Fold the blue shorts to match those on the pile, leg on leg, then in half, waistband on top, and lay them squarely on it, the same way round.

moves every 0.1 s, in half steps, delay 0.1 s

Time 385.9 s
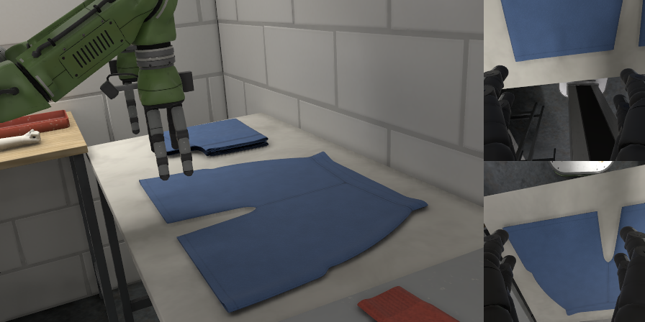C520 R468563447500600500474500597126t518426647i518574647m482574647r482426647e406528411 L442563518500600500526500403126t518574647i518426647m482426647r482574647e372527503

hold
L507500506500490500500
L516500515500474500500
R497498499 L525502523502462499500
R497498499 L526502524502458499500
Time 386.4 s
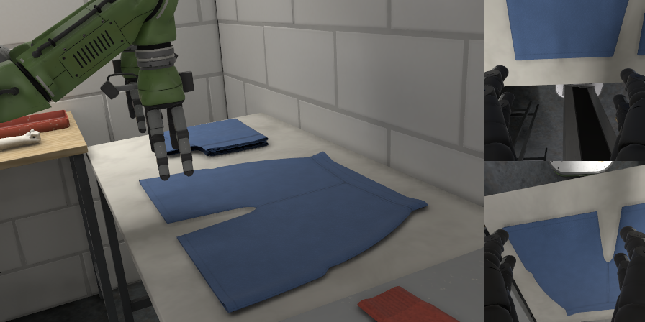C520 R468563447500600500474500597126t518426647i518574647m482574647r482426647e406528411 L446564521500600501544500410126t518574647i518426647m482426647r482574647e375528504

L524500525499458498500
L522500526499460498500
L522500526501460497500
L520500525502458499500
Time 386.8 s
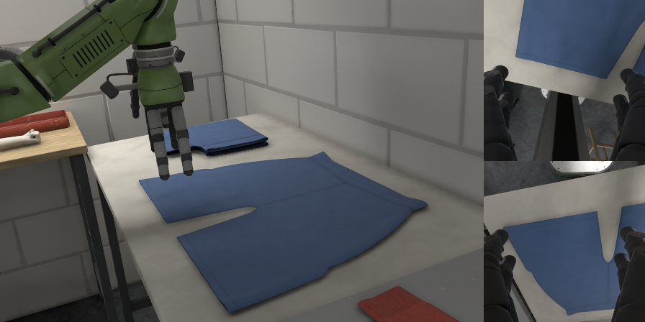C520 R468563447500600500474500597126t518426647i518574647m482574647r482426647e406528411 L451564526501600500568500427126t518574647i518426647m482426647r482574647e382530506

L521498527502458499500
L519498527502460499500
L518498525501460497500
L516498526501458497500
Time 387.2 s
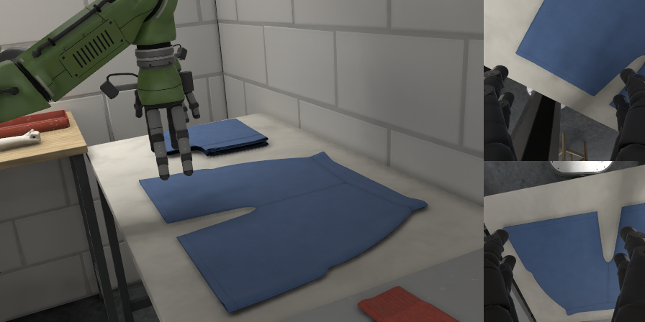C520 R468563447500600500474500597126t518426647i518574647m482574647r482426647e406528411 L455564531501600501585500447126t518574647i518426647m482426647r482574647e387530508

L514496527501458497500
L512496527502460499500
L512496527499460498500
L512496527499460498500
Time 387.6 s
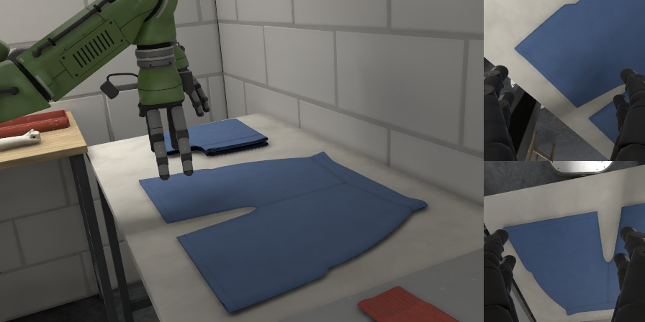C520 R468563447500600500474500597126t518426647i518574647m482574647r482426647e406528411 L458563537501600501597499474126t518574647i518426647m482426647r482574647e391530510

L510496528501460497500
L509496529502460499500
L509494529501458497500
L507494530501458497500
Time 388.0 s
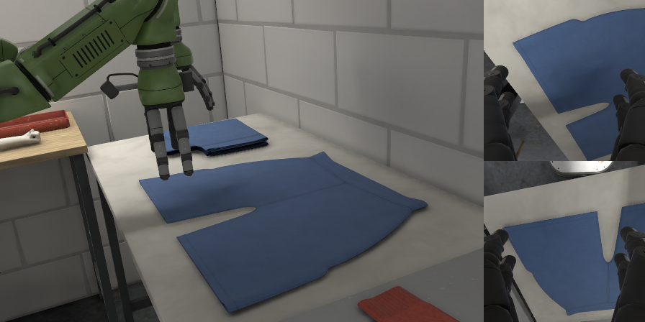C520 R468563447500600500474500597126t518426647i518574647m482574647r482426647e406528411 L461563543501600502600498504126t518574647i518426647m482426647r482574647e395530513

L506494528501460497500
L504494528500460500500
L503494531499458498500
L503492531501458497500e509490512
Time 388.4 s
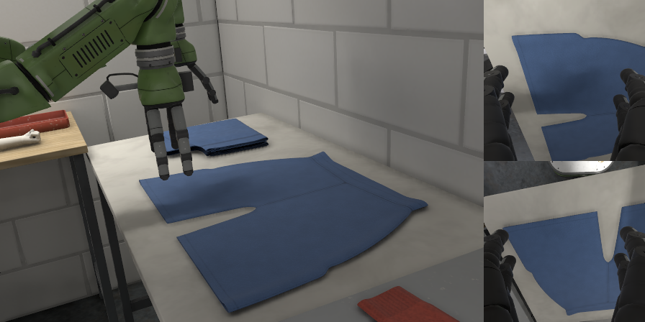C520 R468563447500600500474500597126t518426647i518574647m482574647r482426647e406528411 L462562551502600502593497536126t518574647i518426647m482426647r482574647e398529515

L500492530501460497500
L500492530501460497500
L499494530499458498500
L499490532499458498500
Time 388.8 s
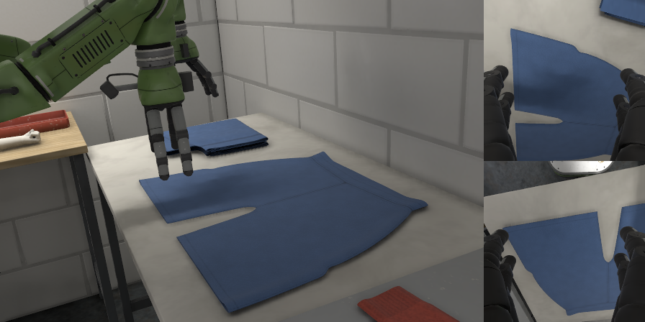C520 R468563447500600500474500597126t518426647i518574647m482574647r482426647e406528411 L463561556502600503581496559126t518574647i518426647m482426647r482574647e400528518

L497492533502460499500
L497492531502460499500
L495490532501460497500
L493488533499458496500
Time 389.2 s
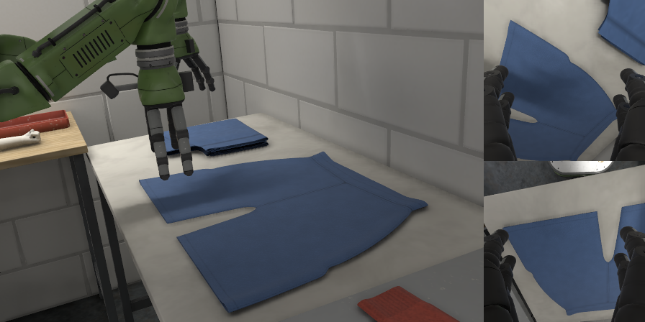C520 R468563447500600500474500597126t518426647i518574647m482574647r482426647e406528411 L463559563502600504560496580126t518574647i518426647m482426647r482574647e402527521

L490490531499460498500
L490488531499460498500
L489488534501460497500
L489488534501458497500
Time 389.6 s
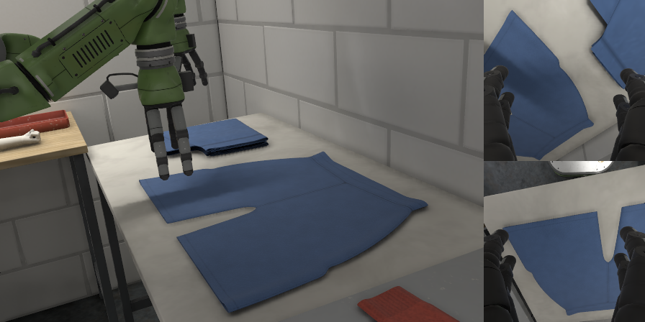C520 R468563447500600500474500597126t518426647i518574647m482574647r482426647e406528411 L461557571503600504531495595126t518574647i518426647m482426647r482574647e403526525

L487488535501458497500
L487488533499460498500
L485488533499460498500
L485488533499460498500
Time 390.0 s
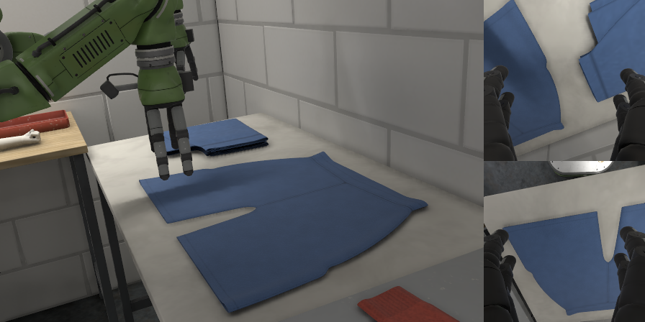C520 R468563447500600500474500597126t518426647i518574647m482574647r482426647e406528411 L459555578503600504505496600126t518574647i518426647m482426647r482574647e404524528

L484486536501458497500
L483486534501458497500
L481484535501460497500
L479484536499460498500
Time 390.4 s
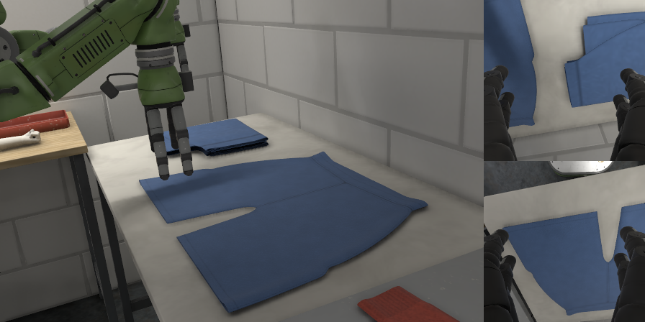C520 R468563447500600500474500597126t518426647i518574647m482574647r482426647e406528411 L455552586504600505472496596126t518574647i518426647m482426647r482574647e404522532

L477484536499460498500
L477484536499458496500
L477484536500458496500
L475484537501460497500
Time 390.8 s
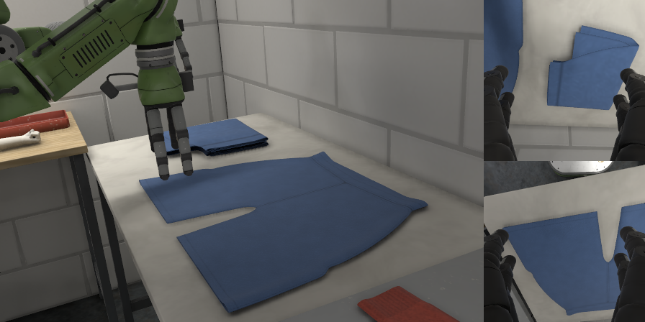C520 R468563447500600500474500597126t518426647i518574647m482574647r482426647e406528411 L451550593504600505448498585126t518574647i518426647m482426647r482574647e404520536

L480488527499470498500
R499500498
hold
hold
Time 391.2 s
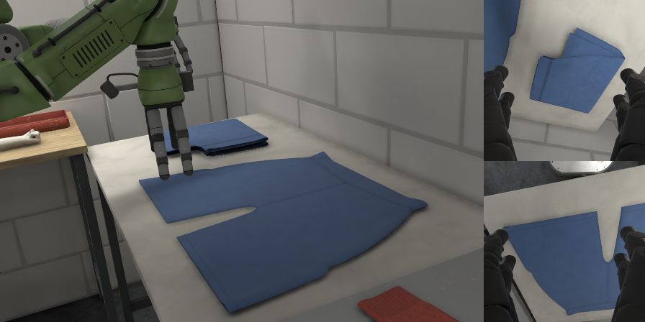C520 R468563447500600500474500597126t518426647i518574647m482574647r482426647e406528411 L449548597504600505437499578126t518574647i518426647m482426647r482574647e403519538

hold
hold
hold
L497496497
hold
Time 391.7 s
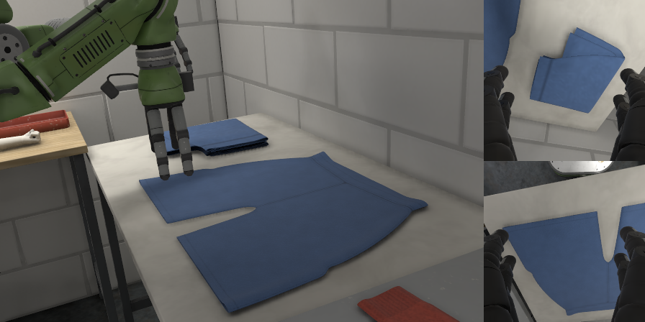C520 R468563447500600500474500597126t518426647i518574647m482574647r482426647e406528411 L449548597504600505437499578126t518574647i518426647m482426647r482574647e403518538

hold
L499498496
hold
B501500499
B505503491
B514508477
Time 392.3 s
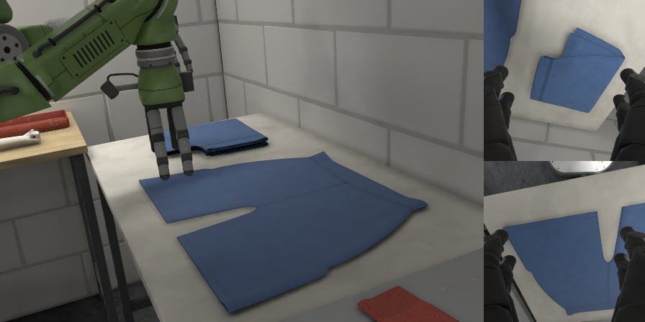C520 R468563447500600500475500597126t518426647i518574647m482574647r482426647e406528411 L450548596505600505438499578126t518574647i518426647m482426647r482574647e404518538

B523514460
B532519447
L508506505 B539522436
B544524429
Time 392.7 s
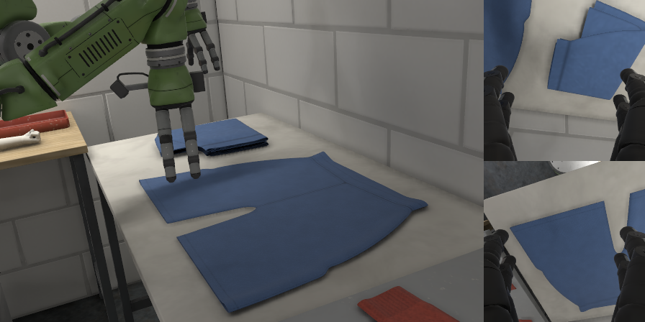C520 R476563443500600500489500599126t518426647i518574647m482574647r482426647e410528416 L479547593506600505450499586126t518574647i518426647m482426647r482574647e426518542

B545525426
B545525426
B542523430
B537520438
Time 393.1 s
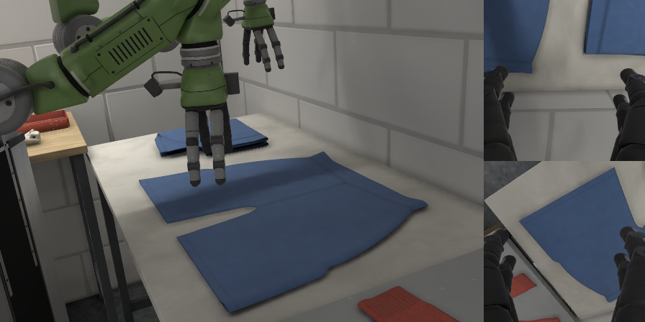C520 R489563435500600500510500600126t518426647i518574647m482574647r482426647e417528423 L523548582506600503469499595126t518574647i518426647m482426647r482574647e460518543

B529516450
B521512464
B511506481
hold
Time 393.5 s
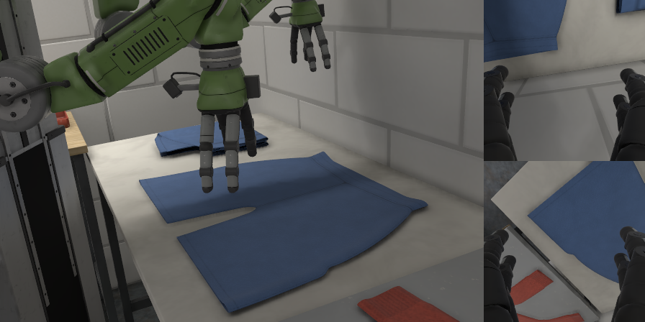C520 R495563430500600500521500598126t518426647i518574647m482574647r482426647e421528425 L545548571506600503480498598126t518574647i518426647m482426647r482574647e477518540

hold
hold
hold
hold
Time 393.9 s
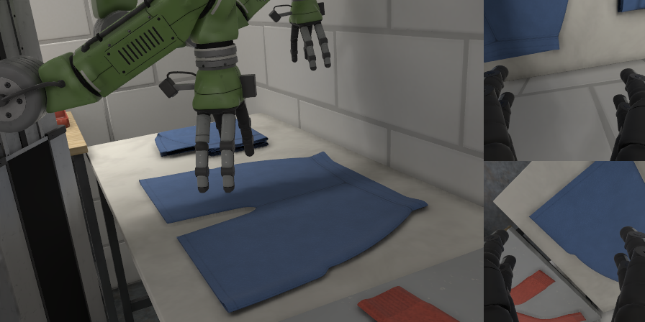C520 R493563429500600500521500598126t518426647i518574647m482574647r482426647e421528425 L543547571507600503479499598126t518574647i518426647m482426647r482574647e477518540

hold
hold
hold
hold
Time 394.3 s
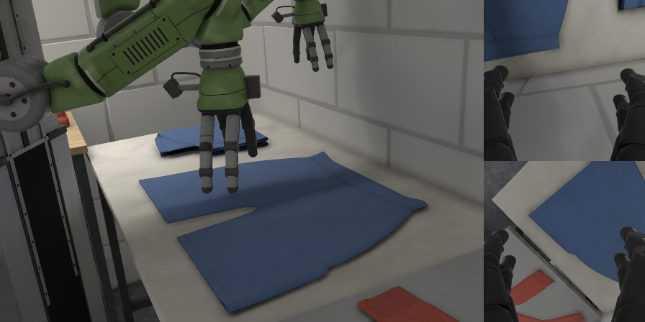C520 R494563430500600500521500598126t518426647i518574647m482574647r482426647e422528425 L544548572506600503480499598126t518574647i518426647m482426647r482574647e477518540

hold
R497502497500498500500t500503500i500498500m500498500r500502500 L503500484t500497500i500503500m500503500r500497500
R500506496500496500500t500508500i500492500m500492500r500508500 L510506469t500492500i500509500m500509500r500491500
R500508494500496500500t500512500i500488500m500488500r500512500 L514508456500498500500t500488500i500512500m500512500r500488500e501500480
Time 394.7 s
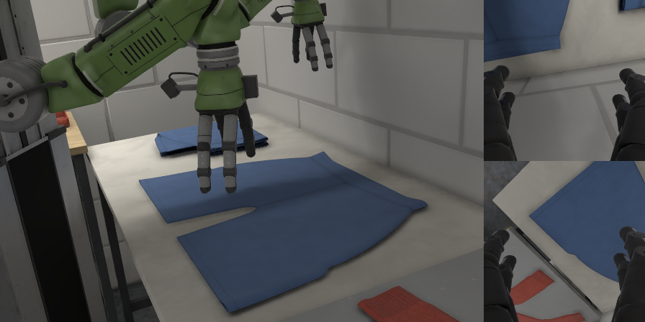C520 R494564429500600500519500598124t518430647i518570647m482570647r482430647e422528425 L545548569506600503479499598124t518570647i518430647m482430647r482570647e477519539

R499510492500494500500t500510500i500489500m500489500r500511500 L513508450t500490500i500511500m500511500r500489500e501498478
R497512491500494500500t500507500i500490500m500490500r500510500 L513508444500498500500t500492500i500511500m500511500r500489500e502496476
R495512491500492500500t500505500i500489500m500489500r500511500 L516512439498498501500t500494500i500511500m500511500r500489500e504498475
R495512491500492500500t500505500i500489500m500489500r500511500 L519514435498496501500t500495500i500511500m500511500r500489500e505496474
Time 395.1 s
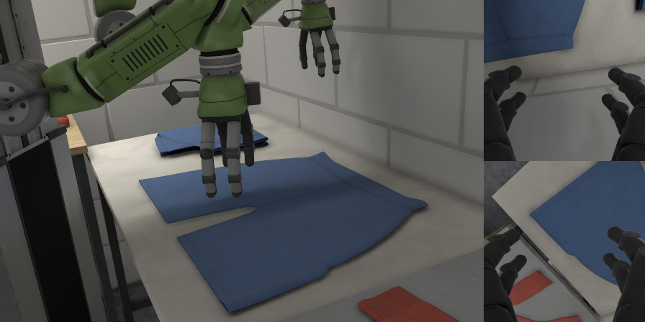C520 R494566428500600500515500599098t518442647i518556647m482556647r482444647e421530425 L548551558506600503478499598096t518557647i518445647m482445647r482555647e477518534

R497514491502492499500t500506500i500489500m500489500r500511500 L520516433t500494500i500511500m500511500r500489500e505496474
R498516490500490500500t500507500i500489500m500489500r500511500 L520518428500498500500t500493500i500511500m500511500r500489500e507498474
R498516490499490498500t500508500i500489500m500489500r500511500 L521518426500498500500t500492500i500511500m500511500r500489500e508502476
R498516488499490498500t500509500i500489500m500489500r500511500 L523520425500496500500t500491500i500512500m500512500r500488500
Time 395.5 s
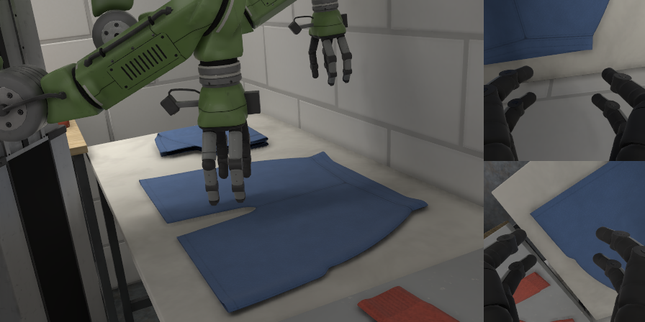C520 R494569426500600500508500600075t518450647i518542647m482542647r482458647e421532425 L553555543505600503476498597074t518549647i518459647m482459647r482541647e478518529

R498518488500490500500t500509500i500489500m500489500r500511500 L523520425498496501500t500491500i500510500m500510500r500490500
R498518488500488500500t500509500i500495500m500495500r500505500 L525522424498496501500t500491500i500505500m500505500r500495500
R498520488500488500500t500509500i500496500m500496500r500504500 L523524425498496501500t500490500i500504500m500504500r500496500
R498518488500488500500t500503499i500498499m500498499r500502499 L523526425t500498499i500505499m500505499r500495499
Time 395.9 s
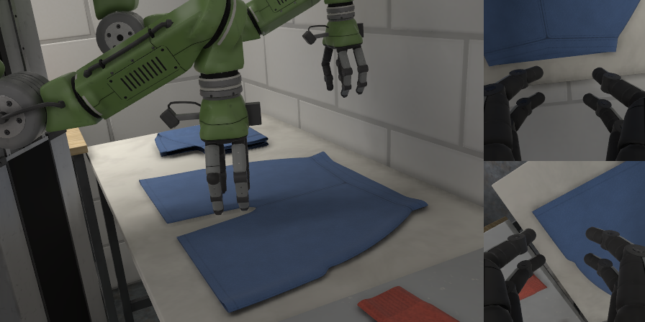C520 R493573423500600500500500600055t518462647i518533647m482533647r482467647e420534425 L558560528503600502473499596054t518537647i518467647m482467647r482533647e483521523

R496520489500488500500t500508499i500485497m500485497r500515497 L524526427497496499500t500488498i500520495m500520495r500479495
R497520486500488500500t500502500i500499500m500499500r500501500 L523528430t500495500i500500499m500500499r500500499
R497520486500488500500t500502500i500501500m500501500r500499500 L522530432500496500500t500490499i500509498m500509498r500492498
R497518486499488498500t500502500i500506501m500506501r500494501 L521530435500496500500t500502501i500490502m500490502r500510502
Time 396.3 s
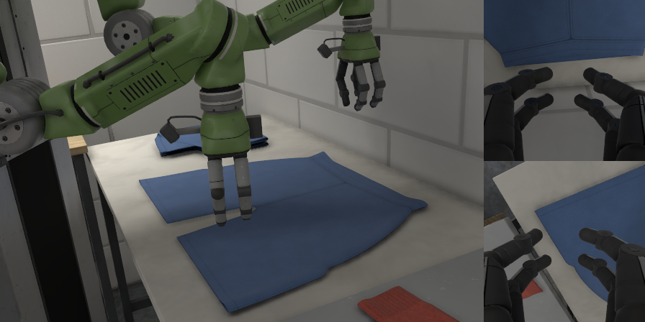C520 R493578421500600500492500600045t518467647i518528646m482528646r482472646e419536425 L564566513503600502471499596036t518528646i518476645m482476645r482524645e487524518

R496520489499488498500 L519530437498496501500
R498520488500488500500 L519530442497496499500
R498520488500486500500 L520532446497496499500t500501500
R498520488500488500500 L520532450498496501500
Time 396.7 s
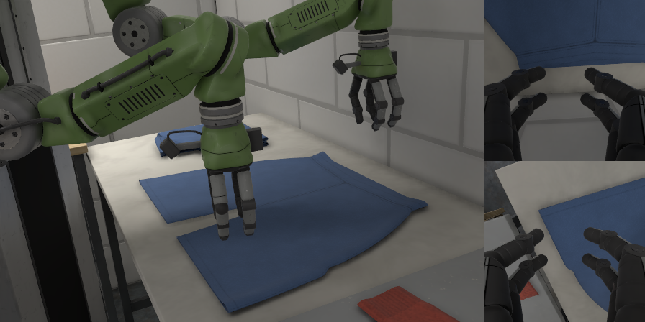C520 R493582418500600500481500598046t518469646i518531647m482531647r482469647e418538425 L569574499502600501467499594046t518531647i518469646m482469646r482530646e492526512

R496520489500488500500 L517532453
R498518488500488500500 L516532456500496500500
R497518491500488500500 L513530459
R498516490499490498500 L512528464497496499500
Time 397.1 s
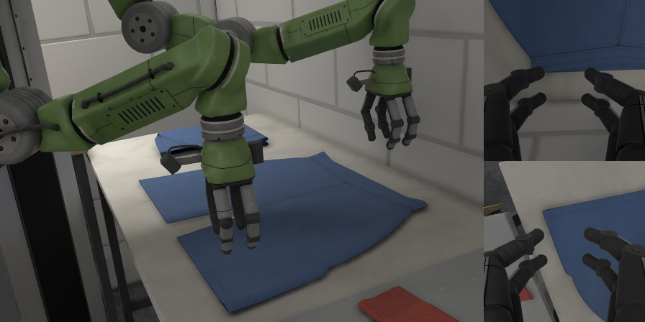C520 R493586416500600500474500597046t518469646i518531647m482531647r482469647e418539425 L572580491501600502465499594046t518531647i518469646m482469646r482531646e497526508

R497516491499490498500 L512530468497496499500
R497516491500490500500 L511528472
R497514493500492500500 L510526475500498500500
R499512492500492500500 L509524478498498501500
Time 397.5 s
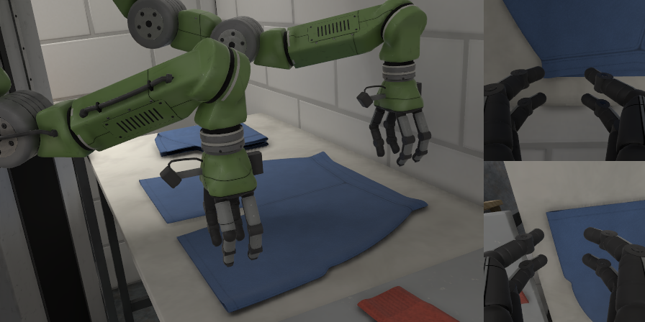C520 R493590414500600500468500595046t518469646i518531647m482531647r482469647e418540425 L575586485500600501463499593046t518531647i518469646m482469646r482531646e500525505

R499512492500492500500 L508524480
R497512493500492500500 L507522485499498498500
R496510495499494498500 L504518488499496498500
R497508497499496498500 L503516490
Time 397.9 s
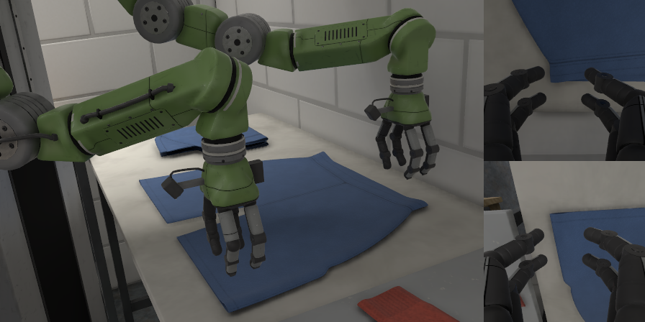C520 R493592412500600500463500593046t518469646i518531647m482531647r482469647e417541425 L577591481500600500461500592046t518531647i518469646m482469646r482531646e502524503

R499506496500496500500 L502512493
L500506496500500500500
hold
hold
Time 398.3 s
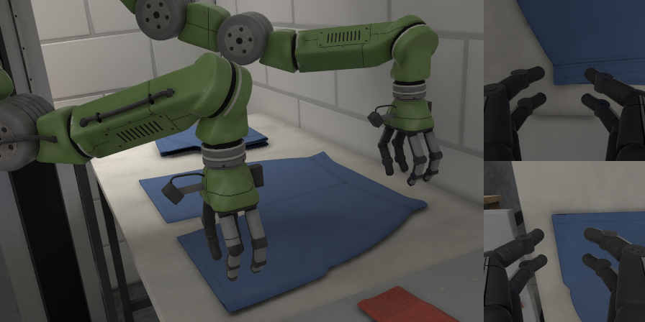C520 R493593412500600500461500592046t518469646i518531647m482531647r482469647e418541425 L577593480500600500461500592046t518531647i518469646m482469646r482531646e503523502

hold
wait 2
R496498501 L499498503
hold
L499500503
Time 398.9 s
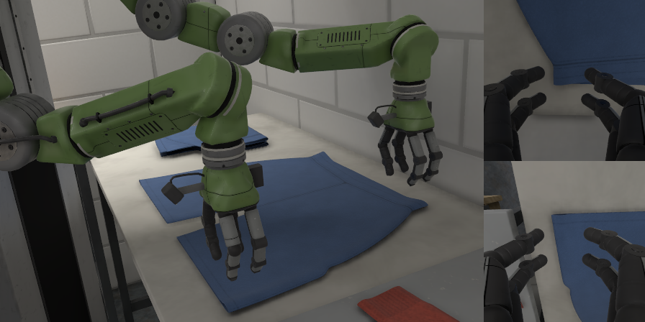C520 R493593412500600500461500592046t518469646i518531647m482531647r482469647e417541425 L577593480500600500461500592046t518531647i518469646m482469646r482531646e503523502

hold
hold
hold
R497504503t500501500i500498500m500498500r500502500 L497502503t500499500i500501500m500501500r500499500
R496510506t500509498i500487497m500487497r500513497 L496508506t500491498i500513497m500513497r500487497
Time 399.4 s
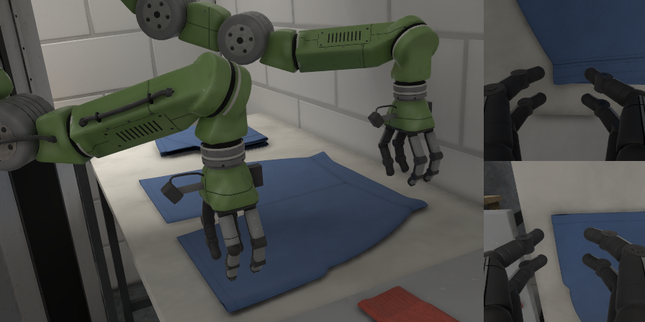C520 R493593412500600500461500592046t518469646i518531647m482531647r482469647e417542425 L577593480500600500461500592046t518531647i518469646m482469646r482531646e503523502

R496516508t500502500i500498500m500498500r500502500 L496514506t500498500i500502500m500502500r500498500
R496518508t500507499i500490498m500490498r500510498 L496518506t500492498i500510498m500510498r500490498
R496522508t500498501i500504501m500504501r500496501 L496522508t500502501i500496502m500496502r500504502
R496524508i500504501m500504501r500496501 L496526508r500504501
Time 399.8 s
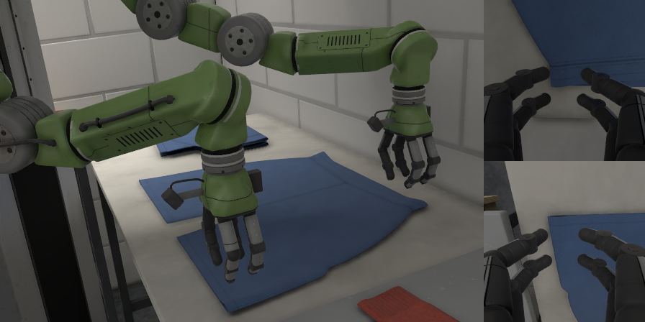C520 R492597413500600500461500592031t518475646i518522645m482522645r482478645e416543425 L577597481500600500461500592031t518524645i518477645m482477645r482522645e503525503

R496528508 L496528508t500504501i500495501m500495501
R498528507 L498526505
R498530507 L498526505
R498530505 L497528503
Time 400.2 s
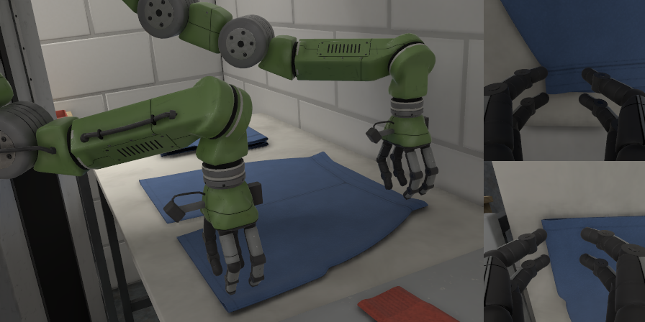C520 R492603415500600500461500592039t518472646i518527646m482527646r482473646e416545425 L577603483500600500461500592039t518528646i518472646m482472646r482528646e504525503

R497526503 L497526503
R497524503 L497522503
R498520501 L496518501
R498516501 L498514501
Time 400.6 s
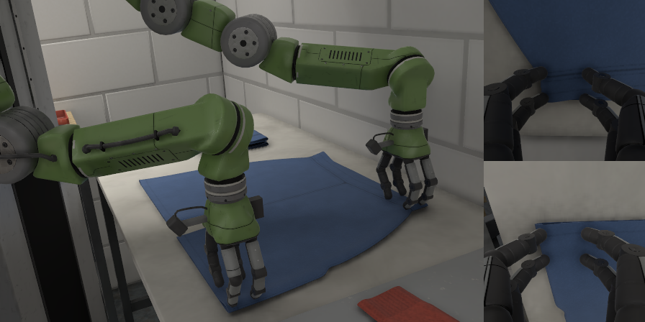C520 R492609415500600500461500592039t518472646i518528647m482528647r482472647e415547425 L577609483500600500461500592040t518528646i518472646m482472646r482528646e505525503

L496508501
L496506501
hold
hold
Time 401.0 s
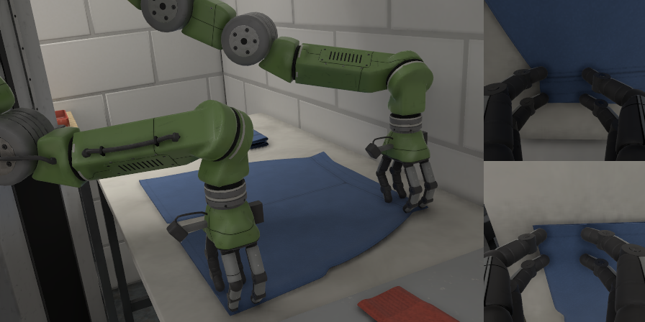C520 R492609416500600500461500592039t518472646i518527646m482527646r482472647e415547425 L577609483501600500461500592039t518528646i518472646m482472646r482528646e506524503

R496506501t500502500i500498500m500498500r500503500 L495504504t500498501i500502501m500502501r500498501
R497506503t500505500i500496500m500496500r500505500 Lt500496500i500504500m500504500r500496500
R496506506m500496500 L494506507t500495500m500505500r500496500
R496504506t500505500i500496500m500496500r500505500 L494506507t500494500i500505500m500505500r500495500
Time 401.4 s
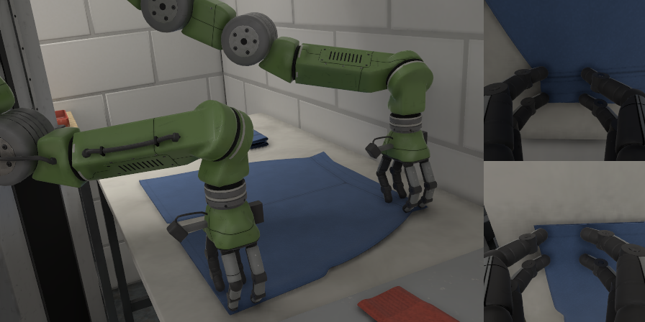C520 R492609416500600500461500592034t518476646i518525646m482525646r482475646e415547425 L577609484501600500461500592035t518526647i518474646m482474647r482526646e505524503

R495504504t500504500i500496500m500496500r500505500 L494506507i500504500m500505500
R495504504t500504500m500496500 L494504507t500495500i500504500m500505500r500496500
R495504504t500504500i500497500m500496500r500505500 Lt500494500i500505500m500505500r500496500
R494504507t500504500i500497500m500496500r500505500 L494506507t500494499m500505500r500496500
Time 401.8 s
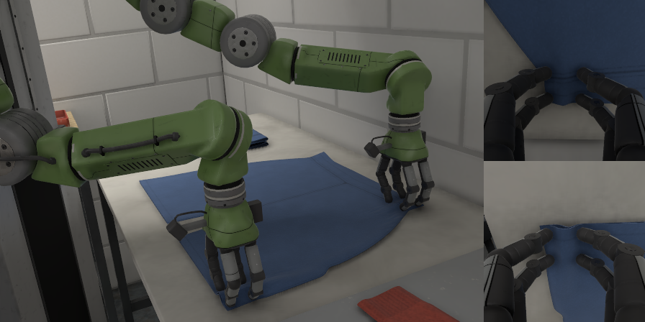C520 R491609417500600500461500592025t518481646i518521646m482521646r482480646e415547425 L576609485500600500461500592026t518520647i518478646m482479647r482521646e504526504

Rt500504500i500497501m500496500 Lt500494499i500504500m500505500r500496500
R495504504t500504500i500497501m500496500r500505500 L494504507t500494500i500505500m500505500r500496501
R495504504t500504501i500497501m500496501r500505500 L494504507m500505500r500496500
R494504507t500504500i500496500r500505500 L494504507t500495500i500505500m500505500r500496500
